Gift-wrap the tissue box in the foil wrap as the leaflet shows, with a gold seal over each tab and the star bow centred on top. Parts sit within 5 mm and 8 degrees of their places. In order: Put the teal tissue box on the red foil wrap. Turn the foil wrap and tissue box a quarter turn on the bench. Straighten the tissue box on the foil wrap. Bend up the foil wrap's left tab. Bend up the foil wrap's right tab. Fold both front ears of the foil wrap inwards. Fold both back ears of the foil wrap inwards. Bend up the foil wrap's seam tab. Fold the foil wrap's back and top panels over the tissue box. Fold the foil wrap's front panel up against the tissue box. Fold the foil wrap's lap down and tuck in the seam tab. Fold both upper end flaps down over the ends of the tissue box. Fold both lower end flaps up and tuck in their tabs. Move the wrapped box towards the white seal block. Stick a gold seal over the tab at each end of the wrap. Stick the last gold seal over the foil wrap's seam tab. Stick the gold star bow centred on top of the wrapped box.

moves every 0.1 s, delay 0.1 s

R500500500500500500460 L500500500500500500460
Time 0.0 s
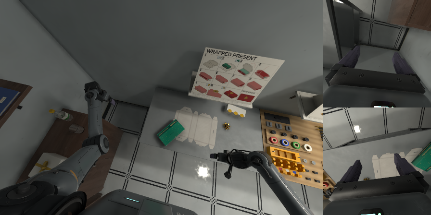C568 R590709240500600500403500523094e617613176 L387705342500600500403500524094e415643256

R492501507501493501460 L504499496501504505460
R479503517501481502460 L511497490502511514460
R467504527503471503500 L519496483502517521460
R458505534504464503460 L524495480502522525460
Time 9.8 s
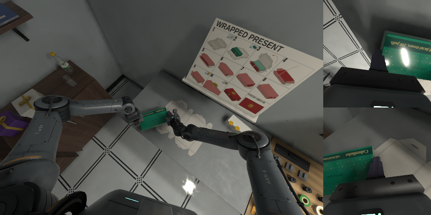C568 R508709322476564573595499531000e581612253 L451712300499600500595501532000e390603287

R532496495500491501500e530491486 L544495481500492500500e532510509
R531497495500491500500e528493483 L545496481500492500500e535510508
R531498496500491500500e525493484 L545498482500492499500e536511505
R530500495500491501500e522491486 L544499482500491499500
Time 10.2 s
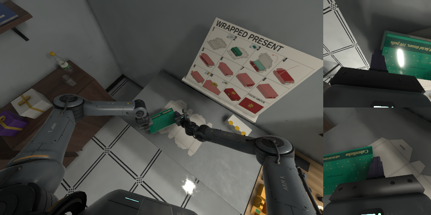C568 R523706321468564569591499542000e594608247 L468710292499600500591501542000e403607290

R530500495500491501500e521494484 L545499483501491500500
R531500495500491501500e519495483 L545500483501492500500
R530502494500491501500 L546501482500492499500
R529502494500491501500 L545501483500491499500
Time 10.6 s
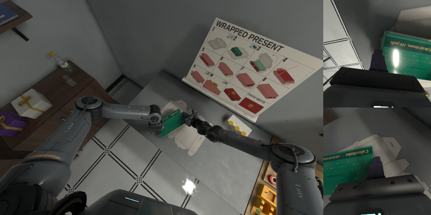C568 R537707319459564565584499554000e603605241 L487710284499600500584501554000e420613291

R529502494500491500500 L545501484500491499500
R530502494499491500500e512498487 L546501483500492499500
R530503493499491501500 L546501483501492500500
R530504492500492501500 L546502484501491500500
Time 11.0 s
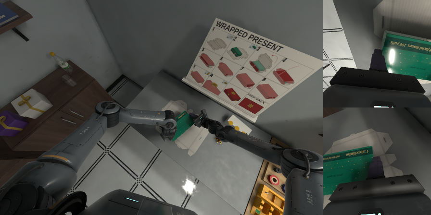C568 R551708318451565559577499564000e608603236 L506711276500600499577500564000e437618287

R529503493500491500500 L547502484500491499500
R527503493499491500500 L544502485500492499500
R522502494499493501500 L536501489501494500500
R515502494500496501500 L525500493501496500500
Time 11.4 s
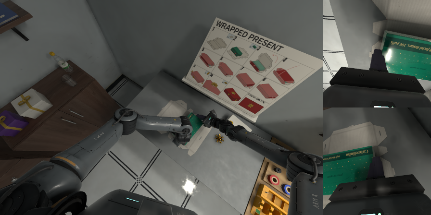C568 R564709315444565552568499573000e611602234 L525713268500600499568501573000e456620279

R506502496500498500500 L513499497
hold
L501499503501499499500
hold
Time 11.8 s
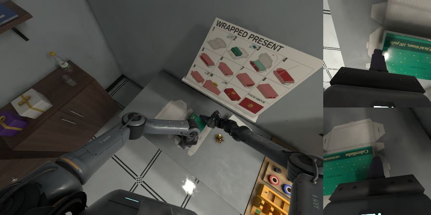C568 R569709314442564550565499576000e611602233 L531713266500600499565501576000e463620275

R498500498499499501500
L501499502500500500500
R498500498
hold
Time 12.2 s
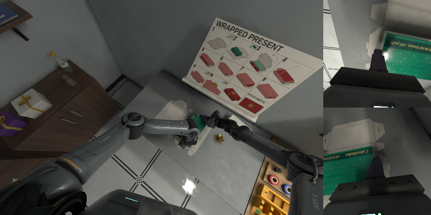C568 R569709314442564550565499576000e611602233 L531713266500600500565501576000e463620275

hold
R497503498 L500502503
R497505498 L500504504
R497506498 L500505503
R498505499 L500504502
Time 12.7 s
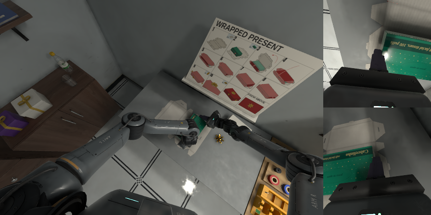C568 R569711314442564550565499576000e610603233 L531714266500600499565501576000e463620275

R500503502 L498502499
R505501504499500500500 L496501494
R518503500498502495500 L499502481
R530506491497504490500 L507504469
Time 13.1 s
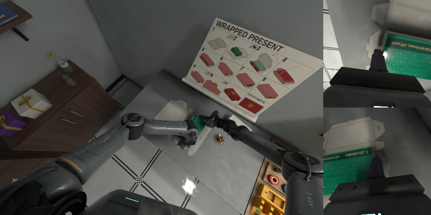C568 R569712315442565549565500576000e609604234 L530715265500600500565500576000e462621275

R535508481496505486500e515486488 L516505463
R533508476495506485500 L519505465
R520504484497504491500 L512503480
R506501495499501497500 L504501494
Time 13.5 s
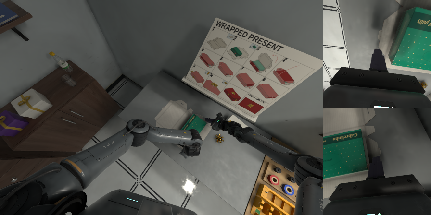C568 R583715308459577549569492571000e614599230 L536717251500600500565500576000e468624268

hold
hold
R500506500 L500506500
R499512501 L500512501
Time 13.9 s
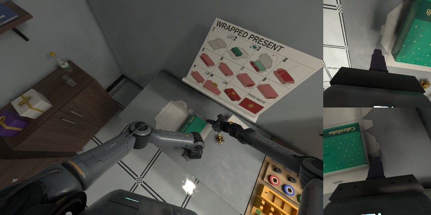C568 R585715307461578549570490571000e615598229 L537718249500600500565500576000e469624266

R497512500 L500512502
R499510499 L501509501
R501508499 L502508500
R501507500 L500507500
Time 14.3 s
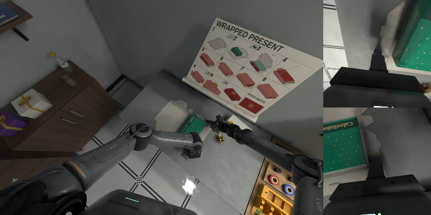C568 R584720307461578549570491571000e613602231 L537722250500600500565500576000e470625265

L500504500
R500503500
hold
hold
R499503497 L502502502
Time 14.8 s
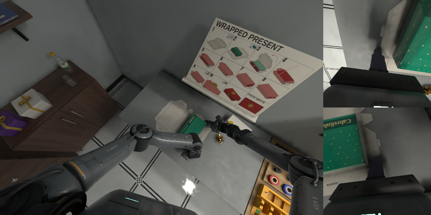C568 R584722307461578549570491571000e612603231 L537724250500600500565500576000e470625264

R498502495 L504501504
R497502493500501500500 L502501504
R498502491499502500500 L497501502501502499500
R498502488499504500500 L490501500500505500500
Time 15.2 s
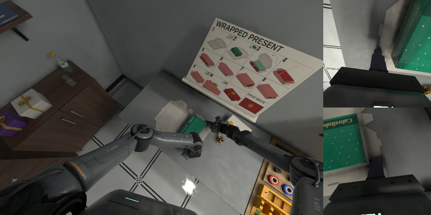C568 R584721306462578550571490570000e612603230 L538724250500600500565500576000e471625264

R497502485499507500500 L484501500500507500500
R496502480499510500500 L478501500500510500500
R494502477499511500500 L473501500500512501500e481498516
R492503474499513500500 L471501501500513501500
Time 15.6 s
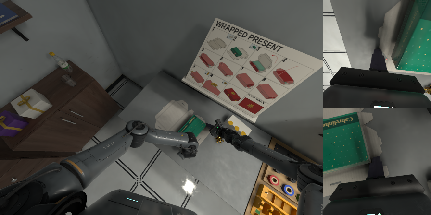C568 R583721300468578554579490561000e615602225 L530724251501600500574500567000e465626268

R492503471499515500500 L470501502500514500500
R490503469498515500500 L469501503500515500500
R489504469496514499500 L469501504500515501500
R487504471493514498500 L470501505500515501500
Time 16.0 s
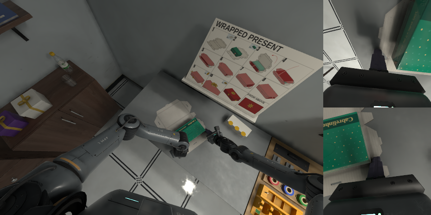C568 R580721288481579558590490543000e619602217 L518724252500600500587499549000e455624275

R486504470491514499500 L471501506500515500500
R485504470490513499500 L472501507500515500500
R484504470489513499500 L473501508500515501500
R483504471488514500500 L475501509500515501500
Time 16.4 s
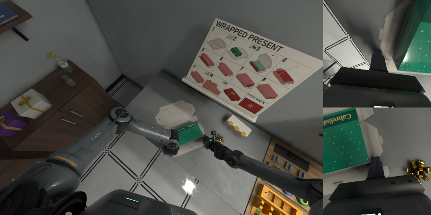C568 R575722277494586551597492524000e620603213 L506724255500600500596500528000e445622282

R482504470487514501500e497503506 L475501509500515500500
R481504470487513501500 L476501510500515500500e485488512
R480504471488514502500 L477501511500515501500
R478504471489514503500 L479501512500515501500
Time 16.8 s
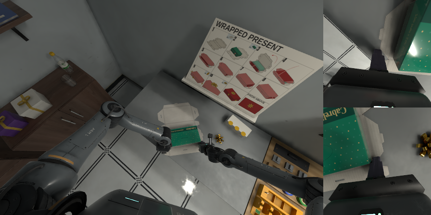C568 R568722265502594535600496504000e619604215 L496724259500600500600500505000e438618287

R477504472491514503500 L479501512500515500500
R476503473493515502500 L480501512500515500500
R475503472495515502500 L481501512500515500500
R475503474497515501500 L482501513500515500500
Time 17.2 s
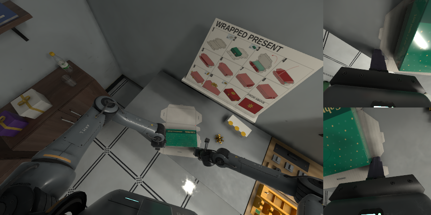C568 R559723254506597523598499482000e616608216 L488724264500600500598500482000e432613291

R474503475499515501500 L484501514500515500500
R472503477500515501500 L485501515500514501500
R472503477499515500500 L486501515500514501500
R472503479499514500500 L488501514500514500500
